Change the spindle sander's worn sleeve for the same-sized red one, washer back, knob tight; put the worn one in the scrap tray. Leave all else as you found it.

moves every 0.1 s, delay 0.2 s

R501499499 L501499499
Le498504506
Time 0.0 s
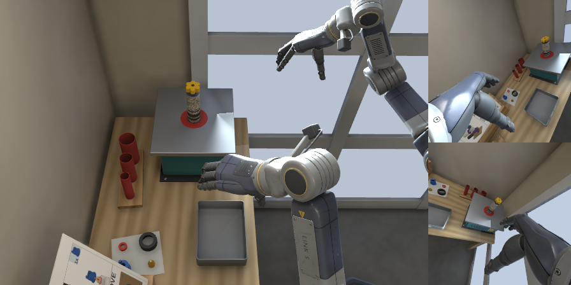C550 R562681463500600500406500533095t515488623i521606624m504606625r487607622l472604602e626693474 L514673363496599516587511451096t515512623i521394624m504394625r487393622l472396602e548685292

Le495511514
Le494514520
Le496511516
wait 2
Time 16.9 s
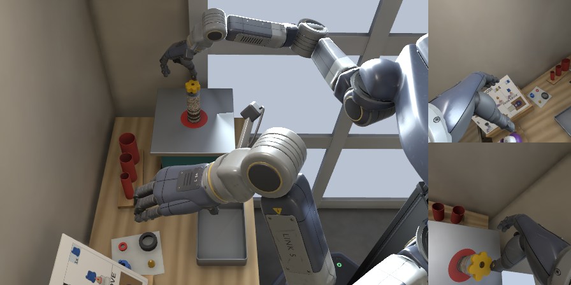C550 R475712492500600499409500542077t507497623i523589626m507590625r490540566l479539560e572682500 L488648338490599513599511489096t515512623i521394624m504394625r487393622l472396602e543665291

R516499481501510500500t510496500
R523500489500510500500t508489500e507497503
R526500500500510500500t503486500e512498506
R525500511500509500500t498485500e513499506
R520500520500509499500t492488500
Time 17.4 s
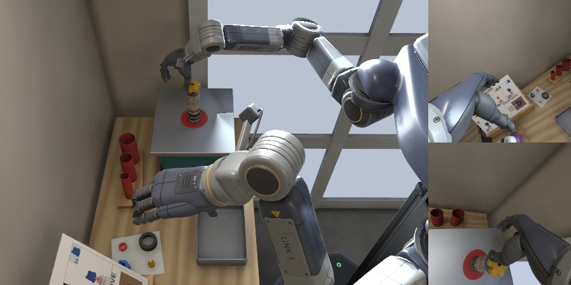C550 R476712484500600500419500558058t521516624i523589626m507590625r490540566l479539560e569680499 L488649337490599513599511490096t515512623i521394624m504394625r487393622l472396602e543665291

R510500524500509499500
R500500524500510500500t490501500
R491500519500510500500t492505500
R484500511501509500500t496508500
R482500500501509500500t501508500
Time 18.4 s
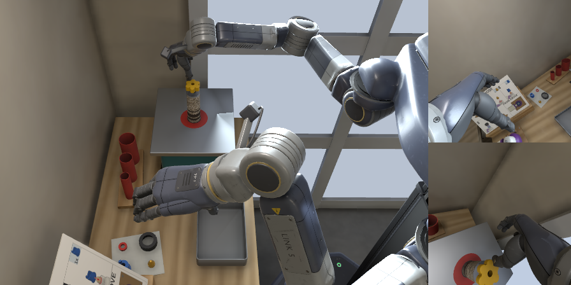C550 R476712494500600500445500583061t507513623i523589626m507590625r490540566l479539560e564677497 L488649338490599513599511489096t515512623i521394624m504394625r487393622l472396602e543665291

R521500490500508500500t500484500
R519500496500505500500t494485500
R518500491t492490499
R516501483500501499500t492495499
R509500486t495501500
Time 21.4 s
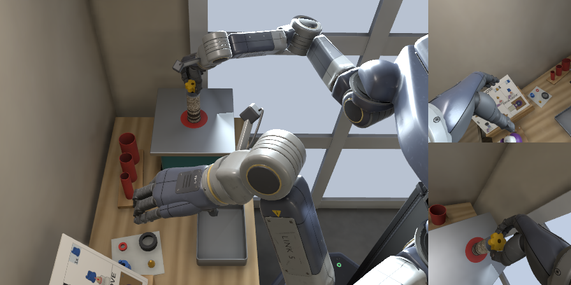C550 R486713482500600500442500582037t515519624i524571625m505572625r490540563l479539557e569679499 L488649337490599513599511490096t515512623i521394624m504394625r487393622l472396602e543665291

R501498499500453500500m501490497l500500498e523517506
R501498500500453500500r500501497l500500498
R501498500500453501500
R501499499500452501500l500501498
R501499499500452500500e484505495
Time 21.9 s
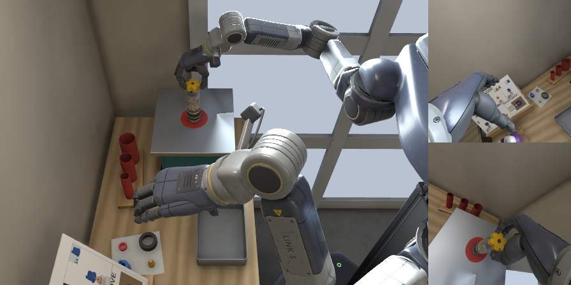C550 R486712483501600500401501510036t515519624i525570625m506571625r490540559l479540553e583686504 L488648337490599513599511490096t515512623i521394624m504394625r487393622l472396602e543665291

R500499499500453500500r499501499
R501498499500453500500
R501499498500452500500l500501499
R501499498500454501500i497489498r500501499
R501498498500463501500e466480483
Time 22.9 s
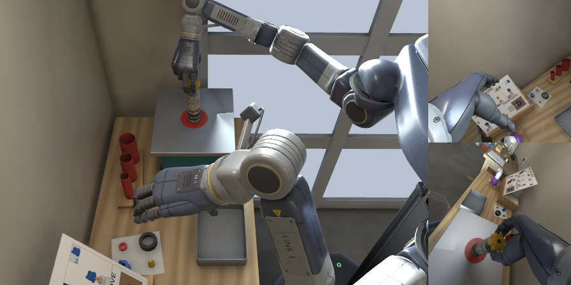C550 R486711482500600499482499402036t515518624i524570626m506571625r490542556l478542551e558682492 L488649337490599513599511490096t515512623i521394624m504394625r487393622l472396602e543665291

R501490499
R501490498
R503490494500503500500
R505491489500507500500
R507495482500512500500
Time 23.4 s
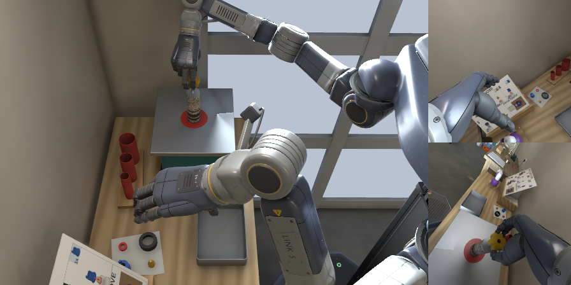C550 R486707482500600500482500402036t515519624i524570626m506571625r490542556l478542551e557679492 L488649337490599513599511490096t515512623i521394624m504394625r487393622l472396602e543665291

R508498476500516500500
R509499473500518500500
R510500471500518500500e520513509
R510502472499518500500e519510508
R509505474499519500500
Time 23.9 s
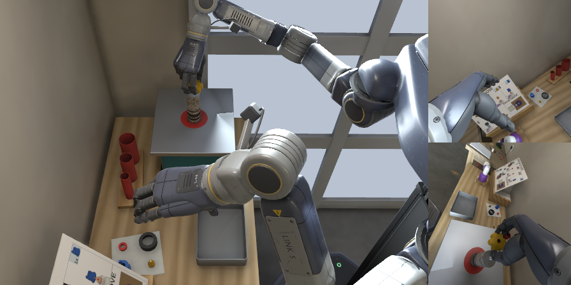C550 R489705472500600500460500408036t515519624i524570626m506571625r490542556l478542551e566685497 L488649337490599513599511490096t515512623i521394624m504394625r487393622l472396602e543665291

R508512476500519500500
R507520480500518500500
R505533487499518500500e516519502
R503544494500517500500e519523501
R502549497500516500500e517526498
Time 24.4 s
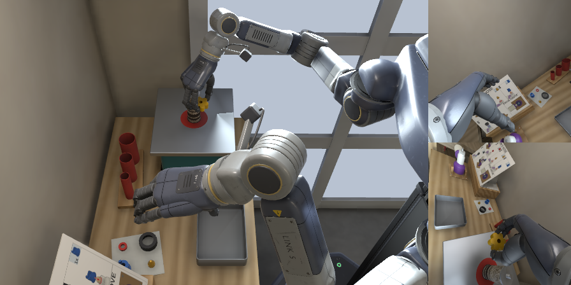C550 R493711459500600500431500428036t515519624i524570626m506571625r490542556l478542551e576692501 L488649337490599513599511490096t515512623i521394624m504394625r487393622l472396602e543665291

R501549498500515500500t503521496i497489497r500501500e515527496
R501543499500513501500e512524495
R501534500500510501500
R502523500500507500500
R502514499500504500500
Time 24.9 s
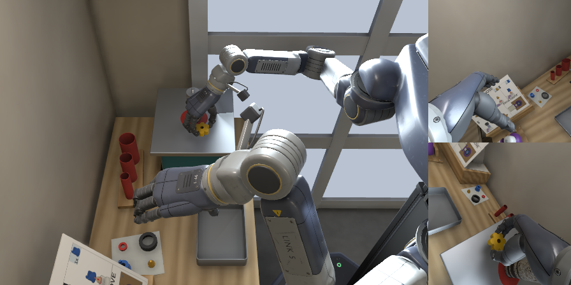C550 R494737457500600500413500451036t515519624i524570626m505571625r490543556l478542551e585705500 L488649337490599513599511490096t515512623i521394624m504394625r487393622l472396602e543665291

R501507499
hold
R501499499501500500500
hold
hold
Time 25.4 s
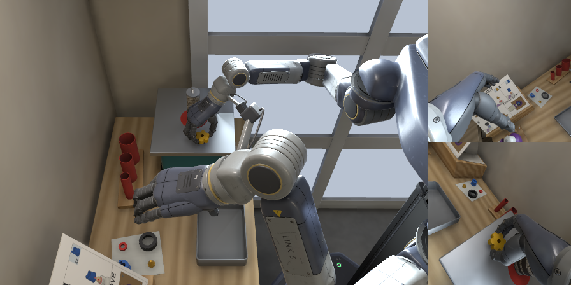C550 R494744457500600499409500458036t516519624i524570626m505571625r490543556l478542551e587710499 L488648337490599513599511490096t515512623i521394624m504394625r487393622l472396602e543665291

R501499500t501515497i498491498m501493498
R501498500t500505499i499497499m500498499
R501497500t500499500i500501500m500501500
R501495499t500498500i500502500m500502500
R501487499500501500500t500497500i500503500m500503500
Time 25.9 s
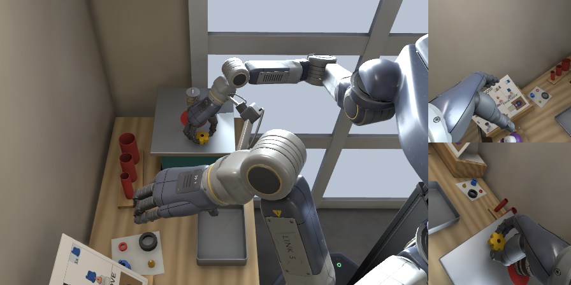C550 R494744457500600500409500458037t515519624i524570626m505571625r490543556l478542551e587710499 L488649337490599513599511490096t515512623i521394624m504394625r487393622l472396602e543665291

R501478499500502500500t500496500i499504500m500504500
R501468499500505500500t500490500i499515500m501513500r500498503l500498504e493481506
R501460500500509500500t500492500i499512500m501511500r500497504l500499503e492475507
R501454501500512500500t500495500r500498506l501498506e490472506
R500453503500514500500t500499500e489471505
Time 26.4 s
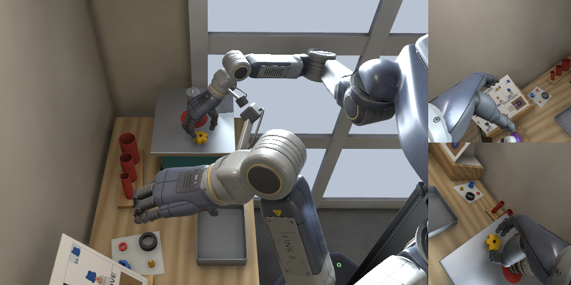C550 R494735457500600500408500461050t515513625i524578626m505578625r490542557l478541552e585705500 L488649337490599513599511490096t515512623i521394624m504394625r487393622l472396602e543665291

R498458510500515500500l500500503e491472504
R495466520500516500500r500500502l500500502
R492479531500515500500r500500502l500500502
R490491539500514500500r500500502
R490498538500512500500r500500502e501495501
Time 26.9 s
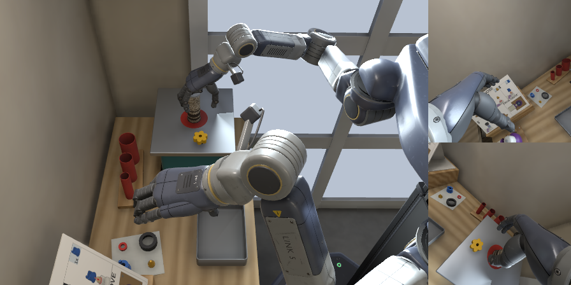C550 R492712463500600500401500487062t515508624i523586626m506585625r490540563l478540558e581690503 L488649337490599513599511490096t515512623i521394624m504394625r487393622l472396602e543665291

R492500532500509500500e502497501
R495500523500506500500e499497500
R497500514501504501500
R499500506501502501500
hold
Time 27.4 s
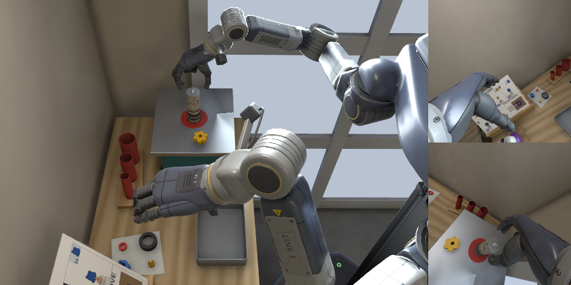C550 R487710481501600499400501507062t515508624i523586626m506586625r490540566l478539559e582687503 L488648337490599513599511490096t515512623i521394624m504394625r487393622l472396602e543665291

R501499499
R501499499
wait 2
R501504499t500505500i500496500m500495500
R501510499
R501514499i500496500m500495500
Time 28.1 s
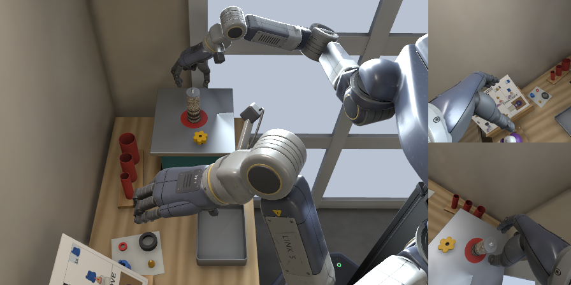C550 R486711483500600500400500509062t515508625i523586626m506585625r490540566l478539559e582688503 L488649337490599513599511490096t515512623i521394624m504394625r487393622l472396602e543665291

R501514499t500504500i500496500m500495500
R501512500t500504500i500496500m500495500
R501510499t500504500i500495500m500495500
R501506499t500504500i500495500m500495500
R501502499t500504500i500494500m500495500
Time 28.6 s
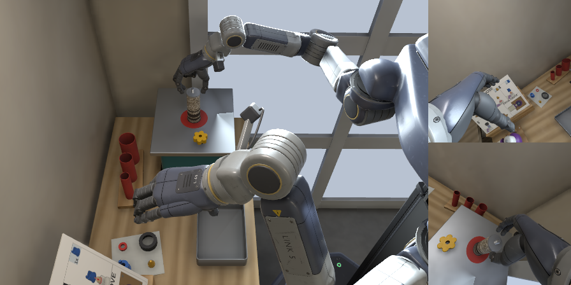C550 R486718483500600500400500509047t515515625i523579626m506577625r490540566l478539559e583692503 L488649337490599513599511490096t515512623i521394624m504394625r487393622l472396602e543665291

Rt500504500i500494500m500495500
Rt500504500i500494500m500495500
Rt499500500i500494500m501500500
Rt500504499i500498499m500499499
Rt501509499i500497499m500497499r500500498l501500499
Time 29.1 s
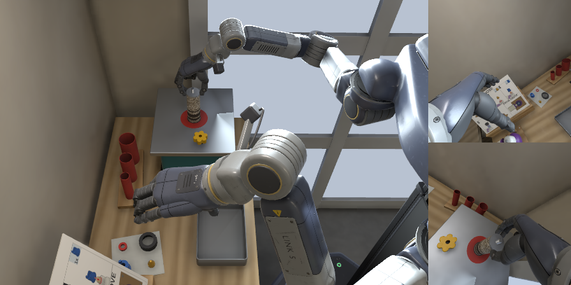C550 R486719483500600500400500509037t515519625i523571626m506570626r490540566l478539559e584693503 L488649337490599513599511490096t515512623i521394624m504394625r487393622l472396602e543665291

Rt501514498i500496499m500495499r500500497l501500497
R502498499t501512498i499495499m500495499
R501495499t501512497i499493498m500493498r500500497l501500497
R501492500t501512498r500500497
R501489499l500500498
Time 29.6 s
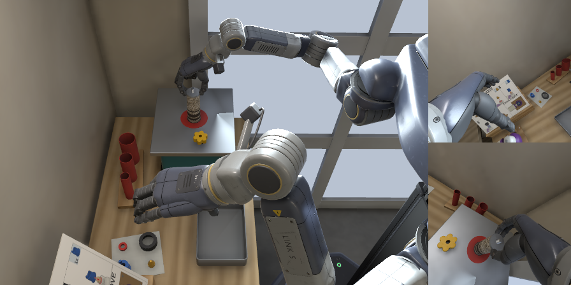C550 R486719483500600500400500509034t515521624i524571626m506571625r490540563l479539557e584693503 L488649337490599513599511490096t515512623i521394624m504394625r487393622l472396602e543665291

R501487499r500500497l500500498e497489501
R501486498
R503486493i499494499r500501497l500501498
R505488485
R507493473
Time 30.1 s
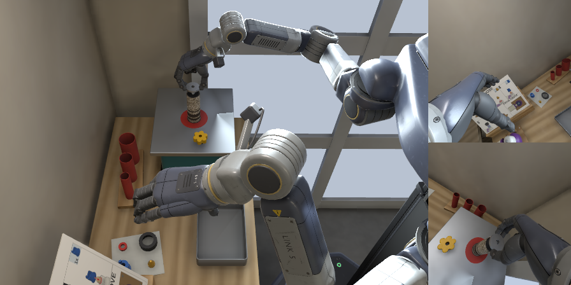C550 R486713482500600500400500509034t515520625i524570625m506570625r490540559l479539553e583689503 L488649337490599513599511490096t515512623i521394624m504394625r487393622l472396602e543665291

R509498462r499501499l500501499
R510503456e489497497
R511509456500500499500e489497497
R508522467r500501499l500501499
R505536480
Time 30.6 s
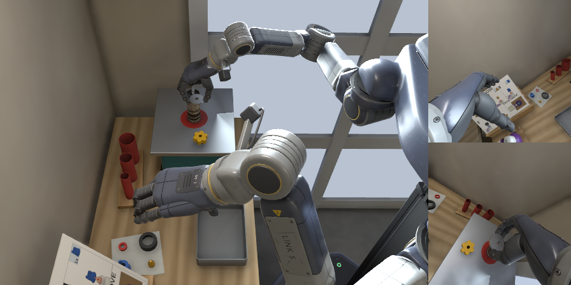C550 R490712465500600500400500509034t515520625i524570625m506570625r490541557l478541552e580688503 L488649337490599513599511490096t515512623i521394624m504394625r487393622l472396602e543665291

R503543490
R502542497e506523497
R502537500e508519498
R502529500e505516497
R501520499e503513497
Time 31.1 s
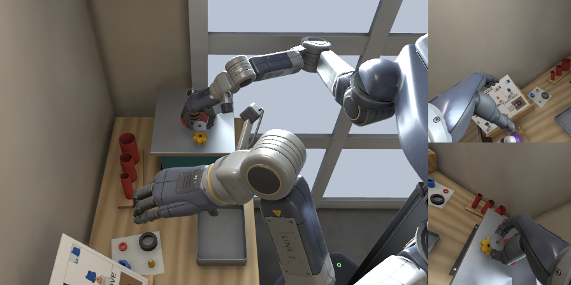C550 R492733457501600500400501509034t515520625i524570625m506570625r490542556l478542551e580697501 L488649337490599513599511490096t515512623i521394624m504394625r487393622l472396602e543665291

R501513499e501508498
R501507500e500503499
R501501500
hold
hold
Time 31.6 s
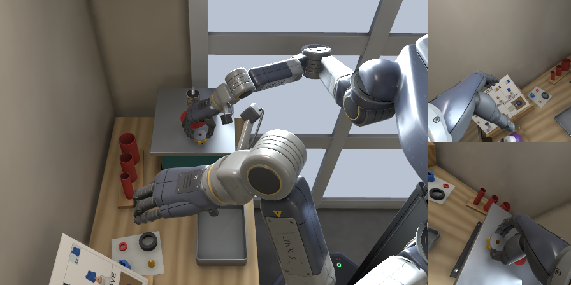C550 R492741457500600500400500509034t515520625i524570625m506570625r490542556l478542551e582703500 L488648337490599513599511490096t515512623i521394624m504394625r487393622l472396602e543665291

Rt502510499i499495500m500495499r500501500
R501499500t501503500i500498500m500498500r500501500
R501497500t500499500i500501500m500501500r500499500
R501495500t499498500i500502500m500502500r500499500
R502489500498502502500t499497500i500504500m500504500
R503483501495505504500t500496500i500504500m500504500
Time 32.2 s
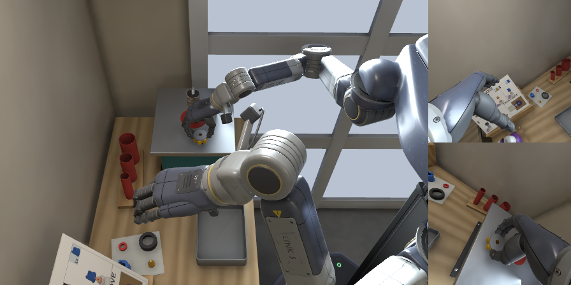C550 R492741457501600500400501509037t516518625i524571626m506571625r490542556l478542551e582702500 L488649337490599513599511490096t515512623i521394624m504394625r487393622l472396602e543665291

R509481506492508505500t500490500i500512500m500512500r500500503l500498503
R515481511490510506500t500490500i500513500m500513500r500499504l500499503
R521484515489511506500r500499507l501498506e533510501
R524486518489511506500l500500504e539512499
R525487519489511507500r500499504e540515495
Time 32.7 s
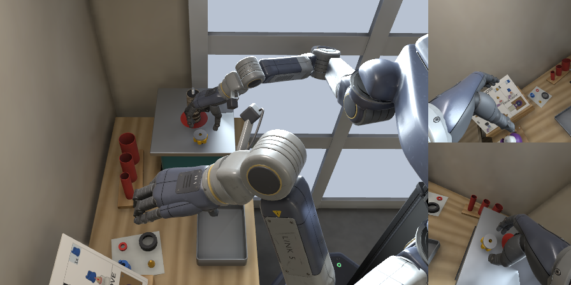C550 R496732460491599487403494523061t515508625i524585626m506584626r490541559l478541554e589705501 L488649337490599513599511490096t515512623i521394624m504394625r487393622l472396602e543665291

R525489519489512507500r500500502l500500502e539517491
R522490520488512507500r500500502e536517488
R518491522488511507500e532518485
R513493524489511506500e521524482
R508495526489511506500l501499501e512529479
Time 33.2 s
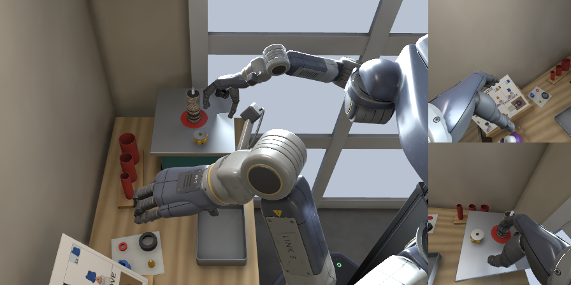C550 R508726471474592470411490545065t515506625i524587626m506587625r490540565l478540558e611713498 L488649337490599513599511490096t515512623i521394624m504394625r487393622l472396602e543665291

R503498529489511506500e501533476
R499500531489512507500e492533475
R496501531489512507500e487530476
R494500529489511507500e482525479
R488501520489511506500e479520482
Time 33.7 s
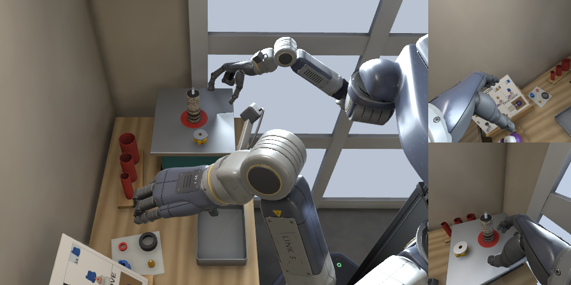C550 R509724486455579459425492565065t515506625i524587626m506587625r490540566l479539559e617729485 L488649337490599513599511490096t515512623i521394624m504394625r487393622l472396602e543665291

R482501509489511506500e477517484
R476500495491510506500e474516484
R474500485494508504500e476512487
R479500484496505503500
R487499488497503502500
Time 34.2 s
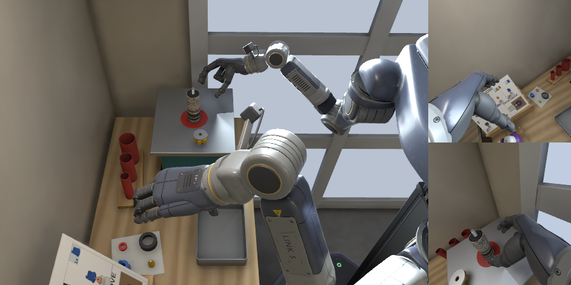C550 R498724492439565455439499580065t515506625i524587626m506587625r490540566l479539559e606740475 L488649337490599513599511490096t515512623i521394624m504394625r487393622l472396602e543665291

R494499494
hold
hold
hold
R498501497t500502500i500497500m500496500
R495503495t500503500i500496500m500495500
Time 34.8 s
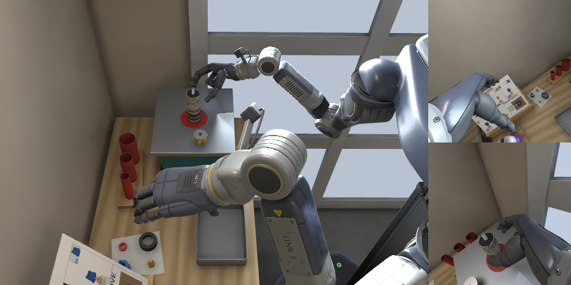C550 R493724488436562455443501582065t515506625i524587626m506587625r490540566l479539559e601742473 L488649337490599513599511490096t515512623i521394624m504394625r487393622l472396602e543665291

R492505493i500496500m500495500
R491505493t500502500i500496500m500495500
R492504493t500503500i500495500m500495500
R495503495i500495500m500495500
R497502496t500503500i500495500m500495500
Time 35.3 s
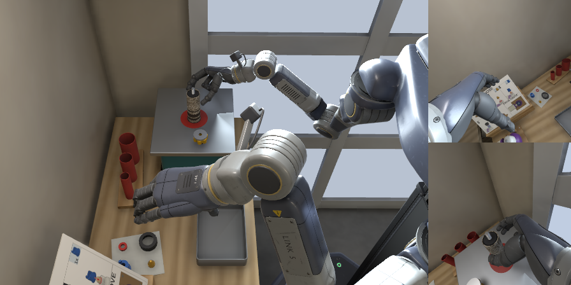C550 R489726485436562455442501582057t515509625i524582626m506581625r490540566l479539559e599742472 L488649337490599513599511490096t515512623i521394624m504394625r487393622l472396602e543665291

Rt500503500i500495500m500495500
Rt500504500i500494500m500495500
Rt500504500i500494500m500495500
Rt500505500i500494500m500495500
Rt500505500i500494500m500499500
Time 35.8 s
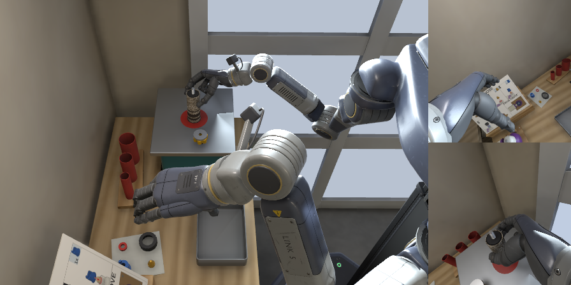C550 R487727484436562455442501582045t515513625i524574626m506573625r490540566l479539559e598743472 L488649337490599513599511490096t515512623i521394624m504394625r487393622l472396602e543665291

R501499499t500502499i500499499
R501497499t500511498i499494498m500494498r500500499l500500499
R501488499t501522495i498489497m500488496r500500497l500500498
R501477499t503530492i498484496m499484494l501500497
R502466499r500500497
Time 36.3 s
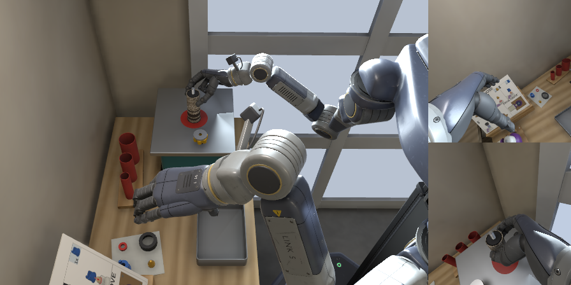C550 R487727484436562455443501582037t514517624i524570625m506570626r490540565l479539559e598742472 L488649337490599513599511490096t515512623i521394624m504394625r487393622l472396602e543665291

R503460500t507530492i499485496m500485494r500500497l501501497e490481523
R504457500i499486496r500500497e489478525
R504457500r500500497l500500498e488477523
R503459500r500500497l500500498e487477521
R502460499500500501500e487476520
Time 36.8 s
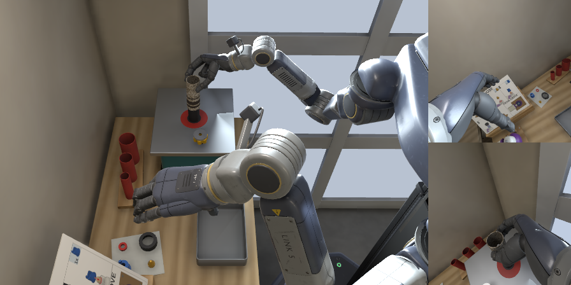C550 R487710484436562455443501582034t513518624i524567625m507569625r490540560l479540554e593735481 L488649338490599513599511490096t515512623i521394624m504394625r487393622l472396602e543665291

R501461498e486475518
R499462495t507530492r499501498l500501499e484474516
R491473483500498499500e479477511
R480486469500497499500e474483504
R475498460500496499500m499487495r500502499l500501499e473490497
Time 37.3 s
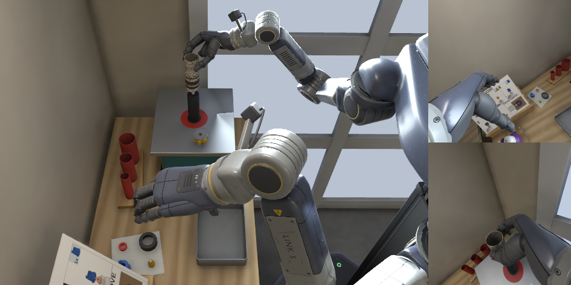C550 R486689482435561455443500582034t516518624i524568625m507568625r490541557l479540552e585721492 L489648337490599513599511490096t515512623i521394624m504394625r487393622l472396602e543665291

R476504456500495500500e475496493
R484510453501495500500e479502490
R494514451501495500500e485507488
R504518452500495500500e492512487
R511521454500495500500e497516487
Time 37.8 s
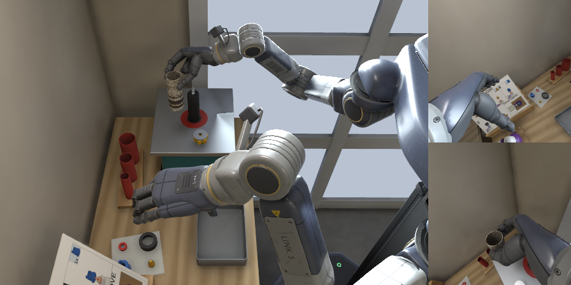C550 R475691459440562450436500576034t517518624i524568625m507568625r490543556l478542551e572716490 L488649337490599513599511490096t515512623i521394624m504394625r487393622l472396602e543665291

R514523456500495500500e500518487
R515524457500495500500t502531492e501518486
R517525458500495499500e503519485
R518526458501495499500e504519484
R519528461501495500500e509521483
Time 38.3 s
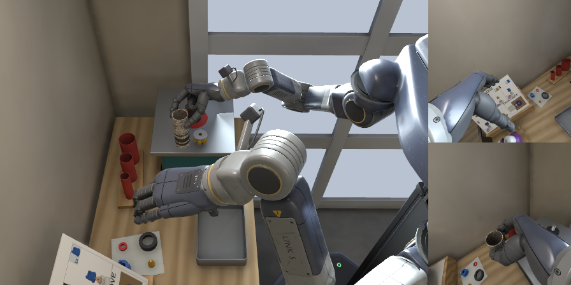C550 R481703434445563444429500570034t517518625i524568625m507568625r490543556l478542551e571725483 L488649337490599513599511490096t515512623i521394624m504394625r487393622l472396602e543665291

R520531463500495500500e515524482
R521534467500495499500e521526480
R522536470500495499500t501530492e528526478
R523538473500495499500e536526476
R523539476501495499500e542524474
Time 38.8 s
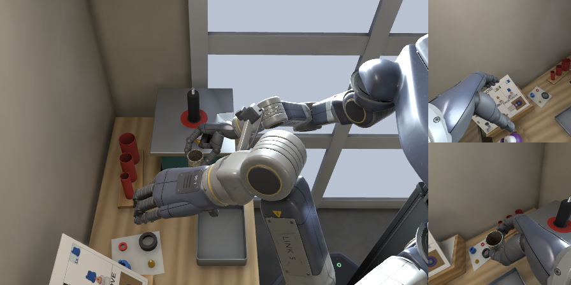C550 R492721414451564440423500563034t517518625i524568625m507568625r490543556l478542551e578737473 L488649337490599513599511490096t515512623i521394624m504394625r487393622l472396602e543665291

R523538477501496500500e544518477
R522536477500496500500e535506495
R520539479500496500500e521492518
R518545483e511486528
R514546488500498499500e502484527
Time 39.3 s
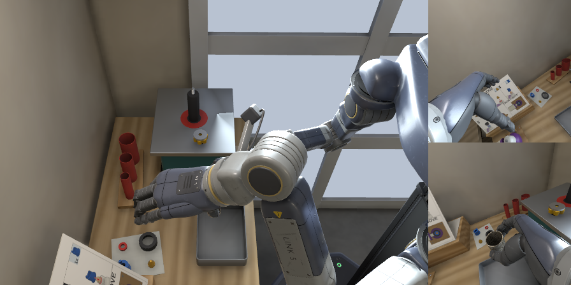C550 R504741401456564437418500557034t516518624i524568625m507568625r490543556l478542551e599748463 L488649337490599513599511490096t515512623i521394624m504394625r487393622l472396602e543665291

R509543492500498499500e495485523
R505536496e496490514
R503527499e496495508
R502518500e495496506
R502512500500499500500e494496505
